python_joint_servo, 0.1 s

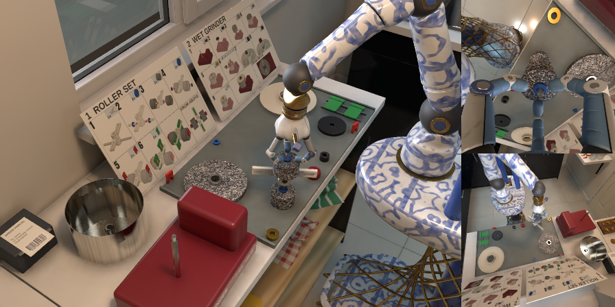R joints -9 18 35 114 -12 51 46, 366 256 1036, 0 2 -100, 100 7 0, 35, tips 0 -26 132, 22 13 133, -22 13 133. Torso joints 587. Base. Camera -33 1182 1961, 39 -63 -67, -84 -54 1
arm.servo_j([-0.160, 0.306, 0.615, 1.995, -0.213, 0.893, 0.811])
arm.gripper.move(0.035)
arm.move_thumb(0.000, -0.026, 0.132)
arm.move_index(0.022, 0.013, 0.133)
arm.move_middle(-0.022, 0.013, 0.133)
torso.move(0.587)
base.move(0.000, 0.000, 0.000)

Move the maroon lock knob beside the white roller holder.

arm.servo_j([-0.148, 0.277, 0.624, 1.970, -0.187, 0.941, 0.789])
arm.gripper.move(0.036)
arm.move_thumb(0.000, -0.025, 0.132)
arm.move_index(0.023, 0.013, 0.133)
arm.move_middle(-0.023, 0.013, 0.133)
